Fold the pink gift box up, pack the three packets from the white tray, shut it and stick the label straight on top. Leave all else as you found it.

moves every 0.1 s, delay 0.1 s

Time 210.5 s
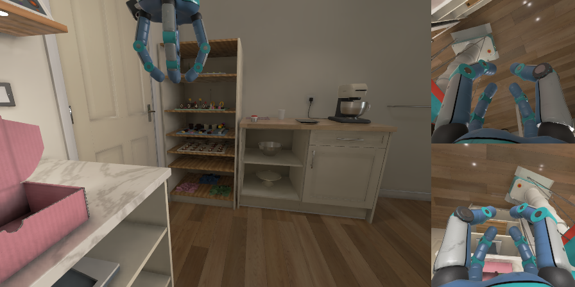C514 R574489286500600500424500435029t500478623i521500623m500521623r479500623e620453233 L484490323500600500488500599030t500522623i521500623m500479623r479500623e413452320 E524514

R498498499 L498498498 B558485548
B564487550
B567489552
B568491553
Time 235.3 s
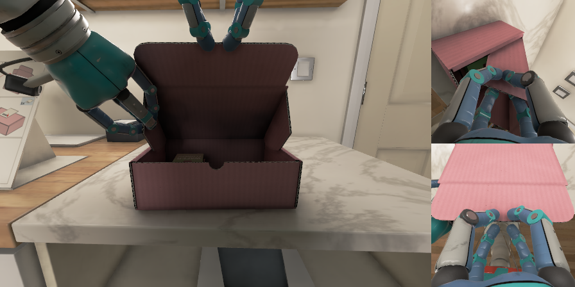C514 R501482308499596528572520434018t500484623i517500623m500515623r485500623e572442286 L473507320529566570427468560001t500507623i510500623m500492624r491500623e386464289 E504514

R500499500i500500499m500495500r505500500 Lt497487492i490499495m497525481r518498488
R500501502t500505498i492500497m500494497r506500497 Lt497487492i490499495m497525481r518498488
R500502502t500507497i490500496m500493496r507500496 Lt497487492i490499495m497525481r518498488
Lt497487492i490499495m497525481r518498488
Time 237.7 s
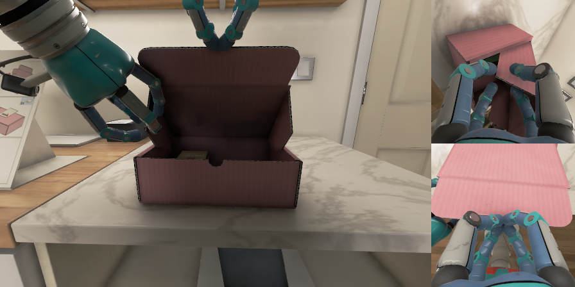C514 R501482309499596528572520433002t500492619i509500620m500507621r493500620e573443286 L473507316529573561422481560029t500521623i521500623m500479623r474500623e385463289 E504514

Rt500512492i480500486m500480484r520500484 L495490470474503490500r500500501
Ri479500485m500479483r521500483 L480489480478506495500r503500500
Rt500513491i478500484m500478482r522500482 L459489496486504506500r505500499
Rt500509494i483500489m500482487r518500487 L455492511492503513500
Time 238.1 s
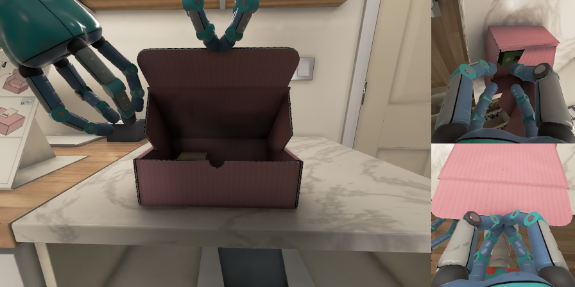C514 R501483309499596528572520433001t500493619i509500620m500507620r493500620e573443286 L467503308536586537424504565029t500521623i521500623m500479623r475500624e377460281 E504514

Ri484500490m500483488r517500488 L469496522493502515500e500491497
L484501535493501514500r502500500
L494504551493501512500
Rt500510494i482500488m500482486r518500486 L500506557493501508500
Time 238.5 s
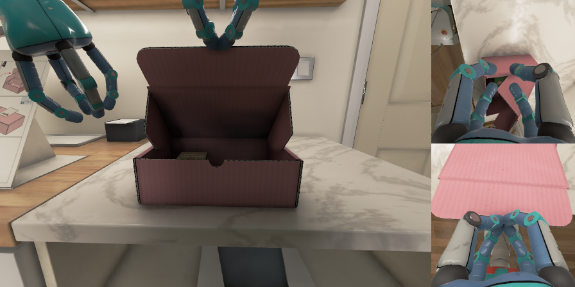C514 R501482309499596528572520433001t500493619i509500620m500507621r493500620e572443286 L455503324516596524427495568029t500521623i521500623m500479623r479500623e379457282 E504514

Rt500509495i484500490m500483488r517500488 L504507556494502503500
Rt500511493i481500487m500480485r520500485 L511507553495501499500
Rt500513491i478500484m500478482r522500482 L522508553496501495500
Rt500515489i476500481m500475479r525500479 L532510548496501492500
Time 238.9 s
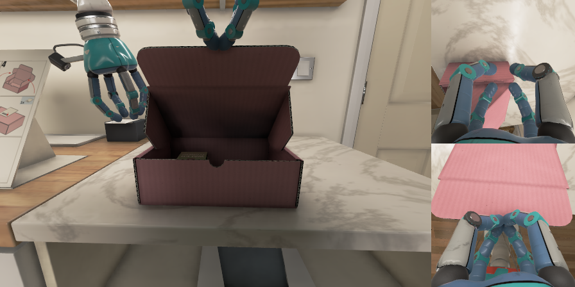C514 R501482309499596528572520433001t500493619i509500620m500507621r493500620e573443286 L458506344516598515428501570029t500521623i521500623m500479623r479500623e390461291 E504514

L537511539496501492500
Rt500514490 L540511528497500490500
L542512516498500488500
L543514509499500486500
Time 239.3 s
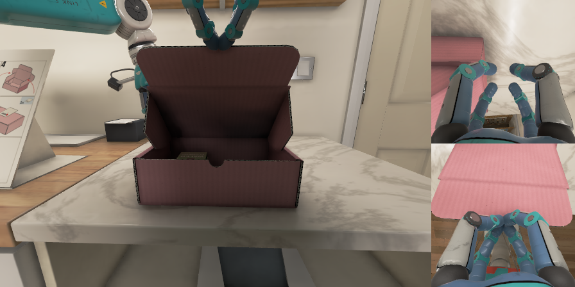C514 R501482309499596528572520433001t500493619i509500620m500507620r493500620e572443286 L475511359530595508431516570029t500521623i521500623m500479623r479500623e409467301 E504514

L546516506500500485500
L550517504500501485500
L555518502499501485500
L543514497499500488500
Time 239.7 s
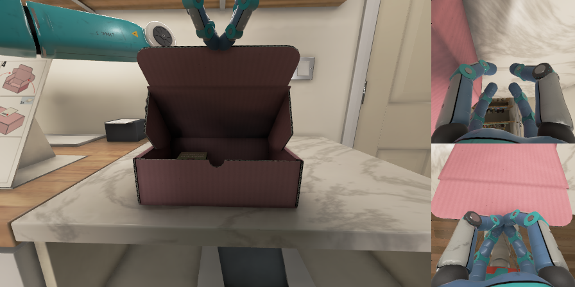C514 R501482309499596527572520433001t500493619i509500620m500507620r493500620e572443286 L500520362553585505438534571029t500521623i521500623m500479623r479500623e426479304 E504514

L520506489
Rt500512491i478500484m500478482r522500482 L504499488501500498500
Rt500513491i477500483m500476481r523500481 L500498493
Rt500514490i476500481m500475479r525500479
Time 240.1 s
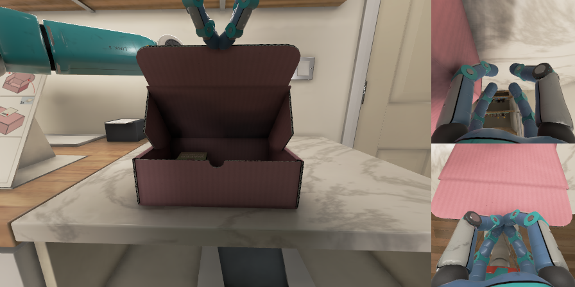C514 R501482308499596527572520433001t500493619i509500620m500507620r493500620e572442286 L506521359557582505440537571029t500521623i518500622m500479623r479500623e425481303 E504514

L501499496i504500501
Li505500501
R500501502502502500500
R499504505504506500500 Li506500501
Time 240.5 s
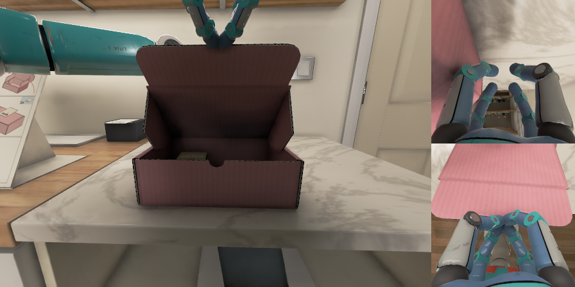C514 R501482309499596528572520433001t500493619i509500620m500507620r493500620e572442286 L505521359557582505440537571029t500521623i518500622m500479623r479500623e425482303 E504514

R499506506504507500500 Li507500501
R499509506505505500500
R499511505505502500500 Li508500502
R499512506505501500500 Li509500502
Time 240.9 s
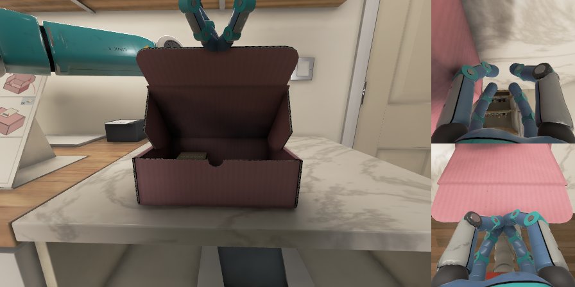C514 R501483309501594534568525431000t500494618i509500619m500507620r493500620e571441286 L505521360558582505441537572029t500521623i517500622m500479623r479500623e425482304 E504514

R499514505505502500500 Li510500502
R499518504505502500500 Li511500502
R499520501505501500500e501504502
R500519495505501501500t500509495i482500489m500479484r521500484 Li510500501
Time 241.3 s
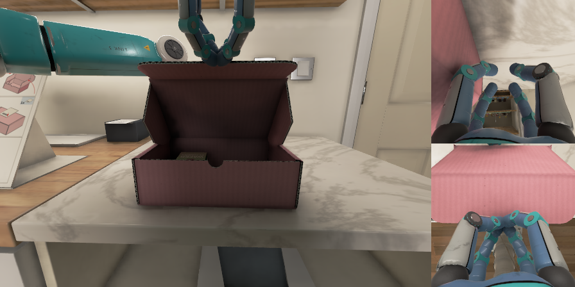C514 R501487309502592540567528432000t500495617i506500617m500507620r493500620e572442286 L506521359558582505441538572029t500521623i520500623m500479623r479500623e425482303 E504514

R500517492505501500500t500506497i487500493m500483488r518500488
R499517495506500500500
R499518500509500500500t500503499i491500496m500488492r513500491
R500517502512500499500t500499502i497500500m500493496r507500496
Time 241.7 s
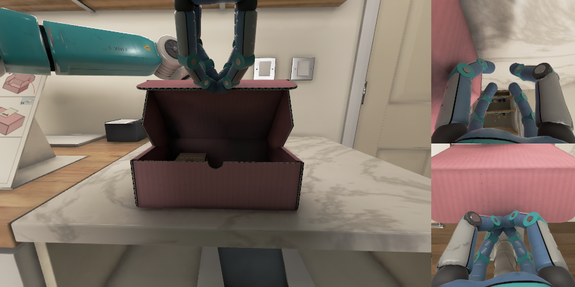C514 R501496307502586551567537435000t500495618i506500618m500507621r493500621e571444287 L506521359557582505440538571029t500521623i524500624m500479623r479500623e425482303 E504514

R500516505513500499500t500496503i501500502m500498498r503500498 Li503500500
R500515508514500499500 Li502500500
R500511508512500500500t500499501i498500500m500496498r504500497
Rt500501500i496500498m500494497r506500496 L500499497500499500500i501500500
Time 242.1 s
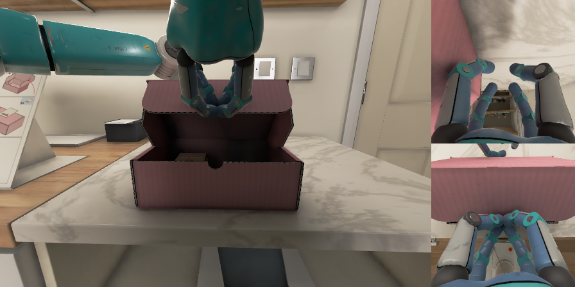C514 R501502310503575566567547443002t500493619i508500620m500508620r492500621e568446288 L506521359557582505440538571029t500521623i524500623m500479623r479500623e425482303 E504514

Rt500502500i495500498m500493497r507500496
Ri494500497m500492496r509500496 Li500500501
Rt500503499i492500496m500491495r510500495 Li500500501
R500495496498500500500t500499500i497500498m500495497r505500497 Li499500500
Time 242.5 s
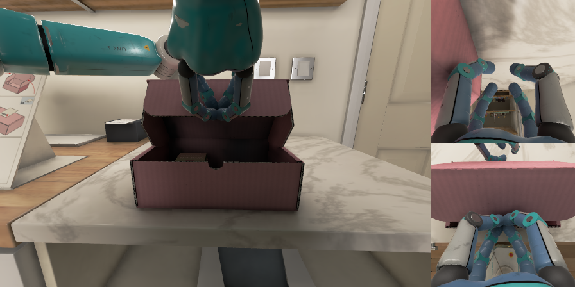C514 R501502311503574567567548444000t500493620i507500620m500507620r493500621e568446288 L506521358557582505440538571029t500521623i523500624m500479623r479500623e425482303 E504514

R499489488494500500500t500482504i515500503m500514503r486500502 Li499500500
R499483485492500500500t500467505i532500505m500530504r467500504 Li499500500
R499480488491500500500t500465503i538500503m500541502r462500503 Li499500500
R499479494490500500500t500471500i532500500m500533500r468500500
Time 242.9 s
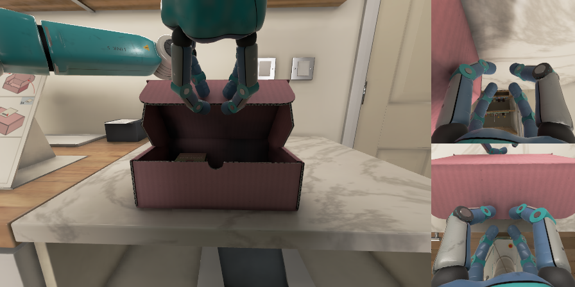C514 R501496305503581559567542439053t500464625i532500624m500531624r468500625e569443286 L506521358558582505440538571029t500521623i521500624m500479623r479500623e424482303 E504514

R499478499489500501500t500483498i525500497
R500477502489500501500t500493499i514500498
R500476503490500500500i504500500
R500477505492500500500i498500501m500501500 Li500500499
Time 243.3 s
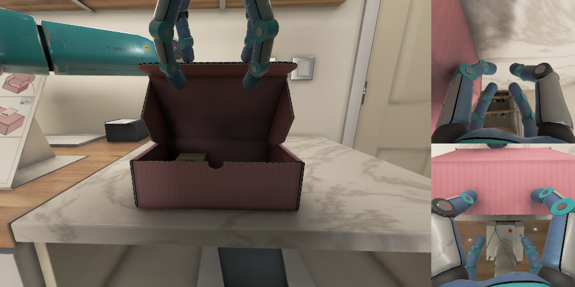C514 R500486306502590544567532433088t500449623i554500622m500550623r450500623e571440285 L506522358557582505440538570029t500521623i521500624m500479623r479500623e424482303 E504514

R501480509493500500500
R501484513495500500500i497500500
R500489516
R500493518i499500500
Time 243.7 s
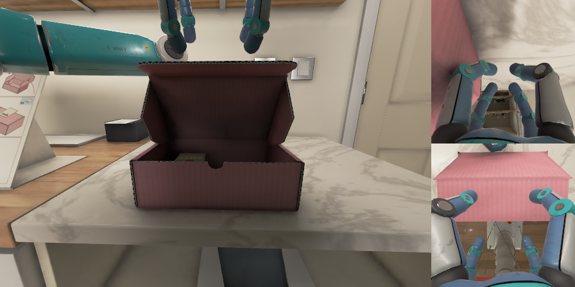C514 R501480310502593537567527431088t500449623i551500623m500551623r450500623e571439285 L506522358557582505440538570029t500521623i520500623m500479623r479500623e424482303 E504514

R501496521
R501498518
R501498508 Li501500501
Li501500501
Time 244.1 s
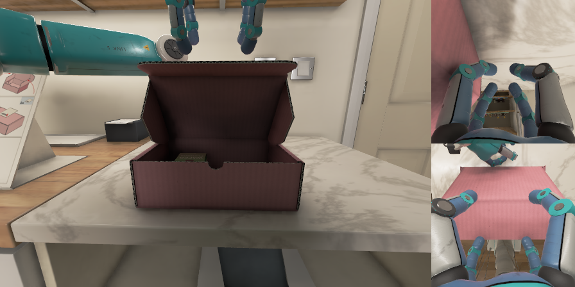C514 R501479318502593537567527431088t500449623i551500623m500551623r449500623e570440285 L506522358557582505440538570029t500521623i520500623m500479623r479500623e424482303 E504514

hold
hold
hold
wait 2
R499498498
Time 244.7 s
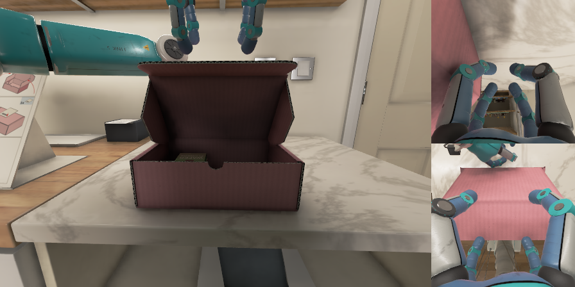C514 R501479318502593538567527431088t500449623i551500623m500551623r449500623e570440285 L506522358557582505440538570029t500521623i521500623m500479623r479500623e424482303 E504514

hold
hold
hold
R500503503
R500508505
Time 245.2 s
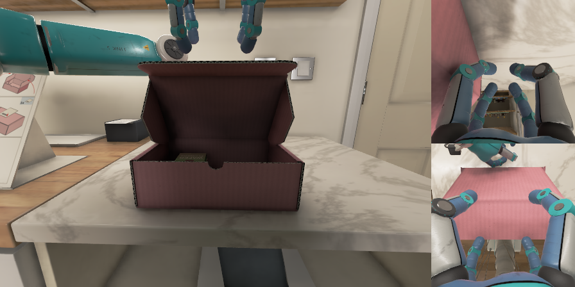C514 R501479318502593538567527431088t500449623i551500623m500551623r449500623e570440285 L506522358557582505440538570029t500521623i521500623m500479623r479500623e424482303 E504514

R500511500
R499511492
R500512488
R500514488
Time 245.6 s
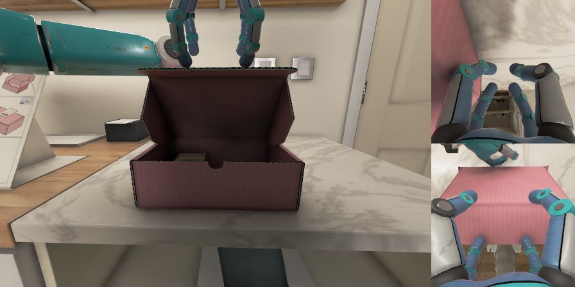C514 R501483318502593538567527431088t500449623i551500623m500550623r449500623e570442286 L506522358557582505440538570029t500521623i521500623m500479623r479500623e424482303 E504514

R500514491502501500500m500501500
R499515493503500500500
R499515495503500500500
R500515498m500501500
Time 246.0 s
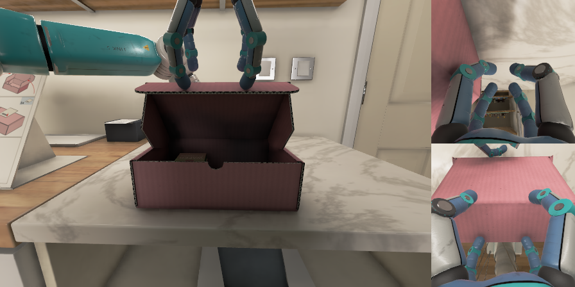C514 R501491315502591541567529431088t500449623i551500623m500550623r450500623e571445287 L506522358557582505440538570029t500521623i521500623m500479623r479500623e424482303 E504514

R500516499501500500500m500501500
R500516499
R500515502
R501515505m500501500 Li500500499
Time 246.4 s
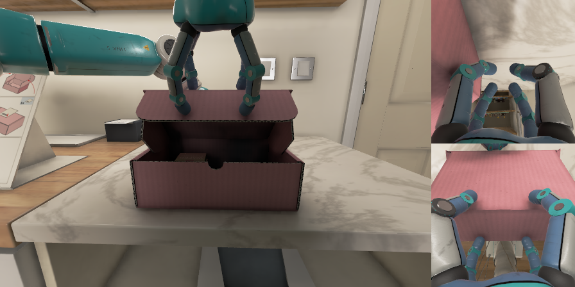C514 R501497314502591542567530432088t500449623i551500623m500551623r450500623e571448288 L506522358557582505440538570029t500521623i521500623m500479623r479500623e424482303 E504514

R501514507499500500500
R500513509
R500512510
R500511510m500499500r501500501
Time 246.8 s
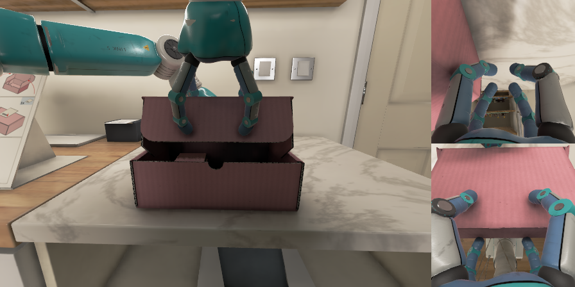C514 R501505318502592540567529431089t500449623i551500623m500551623r448500623e571453290 L506522358557582505440538570029t500521623i520500622m500479623r479500623e424482303 E504514

R500506507m500499500 Li501500501
Li502500501
hold
Rr503500500
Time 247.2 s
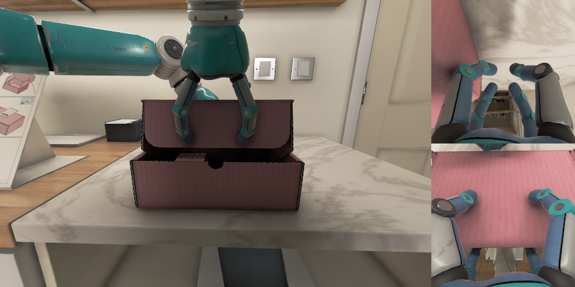C514 R501507320502591540567529431089t500449623i551500623m500552623r448500623e571454290 L506522358557582505440538570029t500521623i520500623m500479623r479500623e424482303 E504514

R500500500m500498500
R500504499499500500500
R500509497497500500500r503500500
R500510495
R501510494m500498501r503500501
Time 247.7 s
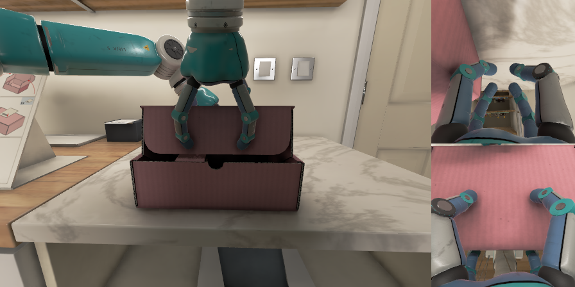C514 R501510319502592538567527431089t500449623i553500623m500551623r448500623e571456291 L506522358557582505440538570029t500521623i520500623m500479623r479500623e424482303 E504514

R501507496t500501500i497500501r504500501
R501503498499501501500 Li502500501
Rt500503500i494500501m500494500r505500500
Rt500507500i488500500m500489499r510500499
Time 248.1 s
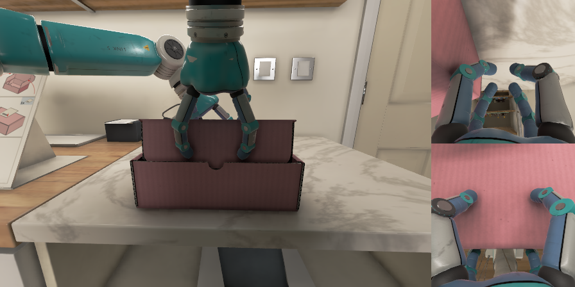C514 R501512318502592538567527431089t500449623i553500623m500551624r448500624e571457291 L506522358557582505440538570029t500521623i521500624m500479623r479500623e424482303 E504514

R501500499498501500500 L501499501
R500499496494501500500i489500500 L505499507500503500500
R500498492489500501500m500494500 L508497511500506501500i499500499
R500499492490500501500t500502500i492500500m500497500r503500500 L500492508501504505500
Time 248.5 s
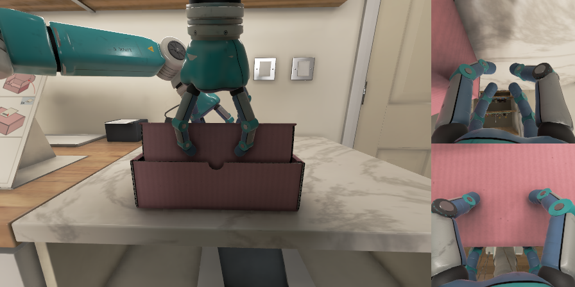C514 R501511317502595531567522429076t500454623i549500623m500544623r456500623e571457291 L508521361557582502443538573029t500521623i522500624m500479623r479500623e431481304 E504514

R500501494494500501500i495500500m500501500 L485488502502501509500
R498502494496500500500t500497500i501500500m500506500r495500500 L469481501503499511500
R499502494496500500500t500495500i504500500m500508500r493500500 L461476501502499512500
R500502496t500495500i503500500 L467479500501500509500
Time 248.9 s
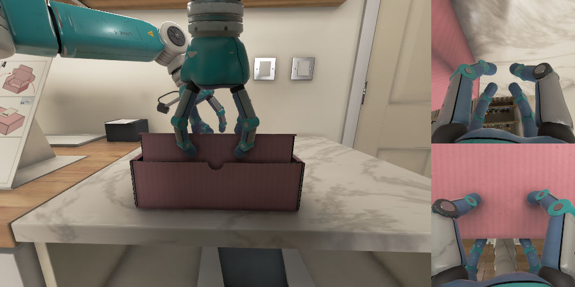C514 R501512315502597524567517428081t500452623i550500623m500547623r453500623e571458291 L496515362544590505438526574029t500521623i521500623m500479623r479500623e427473304 E504514

L484489499
L496498499500500501500
R500501499499501501500 L500499500
hold
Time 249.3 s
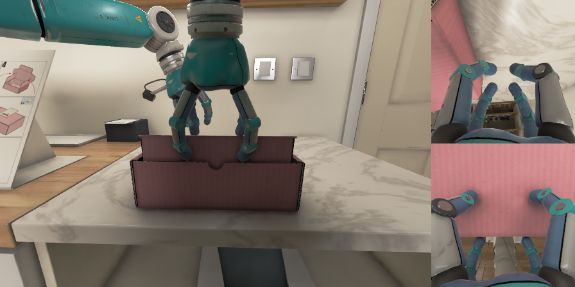C514 R501513315501597523566517427088t500449623i552500623m500550623r450500623e571459291 L491512363540591505437523574029t500521623i521500623m500479623r479500623e424471303 E504514

R500500498i500500501
hold
R500499499500500500500
Ri499500501
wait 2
Ri499500500
hold
R500500499499500500500i498500500 L490494499501500503500
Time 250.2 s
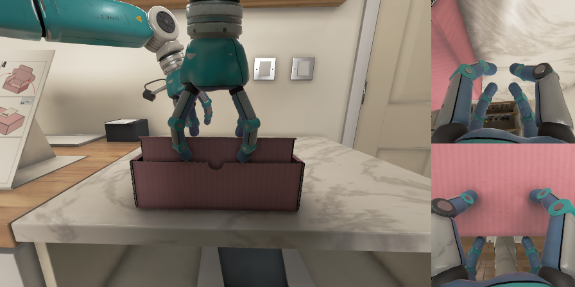C514 R501513315501597524566517427088t500449623i552500624m500550623r450500623e571459291 L492512363540591505437523574029t500521623i521500623m500479623r479500623e425471303 E504514

R501502498497500501500 L478488499501500506500
R501504498 L470484497504499508500
R501504498 L468483494507498509500
R500504498 L466483488508498509500
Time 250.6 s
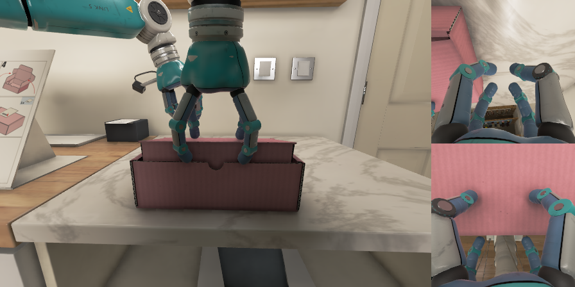C514 R501514314501598521566515427088t500449623i551500623m500550623r450500623e571460292 L481508362531594510435514574029t500521623i521500623m500479623r479500623e415466302 E504514

R500504498499500500500 L466484483508498508500
R500504499 L467484479508498508500
R500505499 L468485477508498509500
R500504499 L472486474508503509500
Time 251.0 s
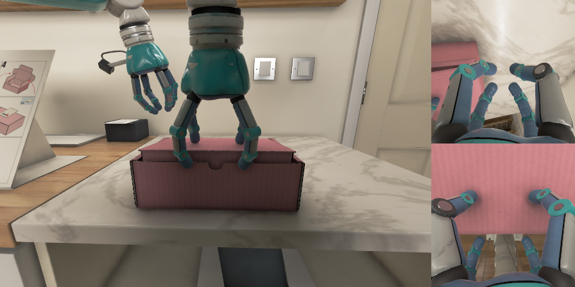C514 R501516314501598521566515427088t500449623i551500623m500550623r450500623e571461292 L466501355519595524431495573029t500521623i521500623m500479623r479500623e399459296 E504514

R500503499i499500500 L478486471508510508500
R500503499 L482485469508514508500
R500503499 L483485469508515508500
R500503499 L483486469508515509500
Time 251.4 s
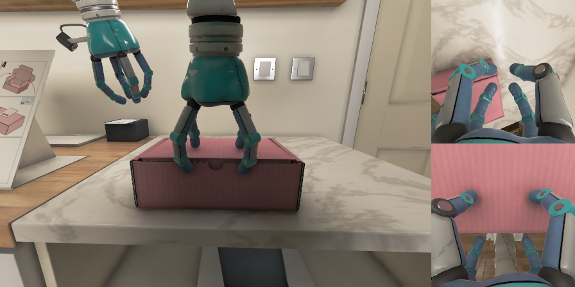C514 R501518314501598521566515427088t500449623i551500623m500550623r450500623e571462292 L457496345512594533442479579029t500521623i521500623m500479623r479500623e389456289 E504514

R500503499 L483487470508515509500
R500503499 L488490479506511506500
L495495491
hold
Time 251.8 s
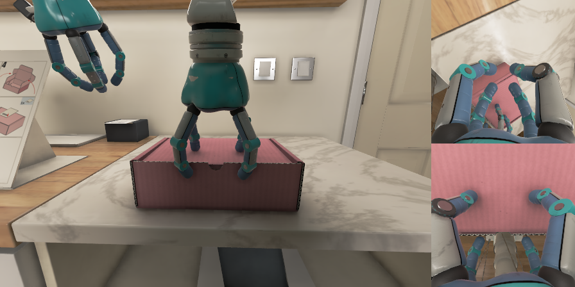C514 R501519314501598521566515427088t500449623i551500623m500550623r450500623e571463292 L450491333509590543463463585029t500521623i521500623m500479623r479500623e379452281 E504514

hold
R500484500t500501500i497500500m500498500r502500500 L490508523505506511500t500499500i499500500m500501500r501500500
R501469501t500510500i489500500m500489500r511500500 L480517546510512521500t500498500i497500499m500504499r504500499
R504467507t500512500i488500500m500488500r512500500 L477522554512513525500t500495498i491500497m500509497r509500497
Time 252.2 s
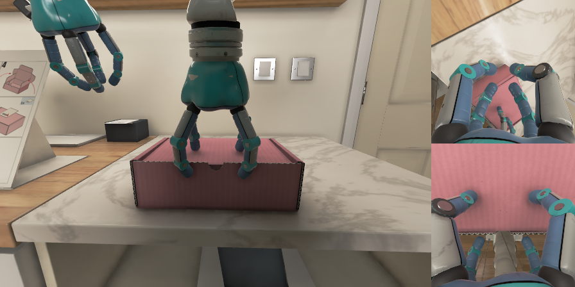C514 R501514314501598521566515427086t500450623i549500623m500550623r451500623e571459292 L447494340502588547473456585028t500521623i520500623m500480623r480500623e382454284 E504514

R507472514501500500500t500510500i488500500m500488500r512500500 L477521554513513525500t500499499i498500499m500502499r503500499e513508513
R516476531502500500500t500511500i488500500m500488500r512500500 L477521554514514525500t500501501i502500501m500497501r497500501
R524480546503500500500t500512500i488500500m500488500r512500500 L477521554514514526500
R524488547t500504500i498500500m500498500r502500500 L477522554513514526500
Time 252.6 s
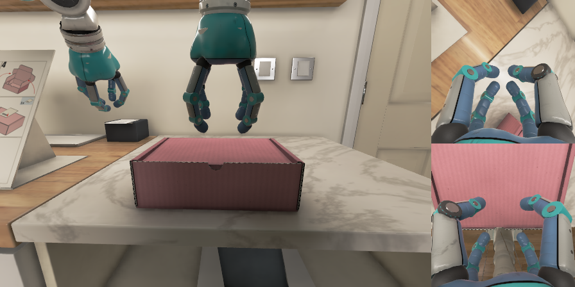C514 R506503325501597522566516427056t500465623i534500623m500535623r466500623e575455291 L436503365482575564510437577024t500519623i518500622m500482622r483500622e388459290 E504514

R519494541t500508498i489500497m500489497r511500497 L477521554513514525500
R513499532501499500500t500504500i497500500m500497500r503500500 L476521553514514525500
R509501524t500506498i492500498m500492498r508500498 L477520550513514524500
R506501513t500514495i481500493m500481493r519500493 L486512530508509515500e510512508
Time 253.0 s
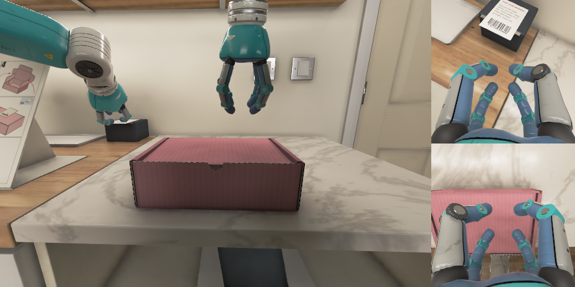C514 R514502342500597523567517428040t500473623i527500622m500527622r474500622e574457291 L426512389472552581549435558026t500520623i519500623m500480623r480500623e393469294 E504514

Rt500502500i497500500m500497500r503500500 L496503509e504501501
Rt500506499i492500498m500492498r508500498 Le501499501
Rt500492503i510500504m500510504r489500504
Ri509500503m500509503
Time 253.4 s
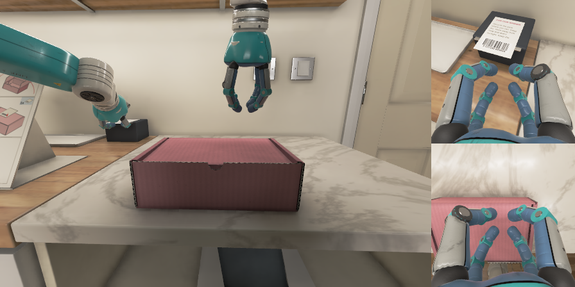C514 R515502344501597524567517428023t500481621i517500620m500517620r483500620e574457291 L424514394473545585557437552026t500520623i519500623m500480623r480500623e395469295 E504514

hold
hold
hold
L499498499
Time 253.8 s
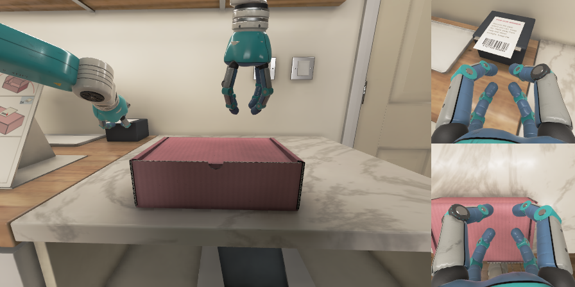C514 R515502344501597524567517428039t500473623i526500623m500526623r474500623e574457291 L424514394473545585557437552026t500520623i519500623m500480623r480500623e395469295 E504514

hold
hold
R500498499
hold
L496503509
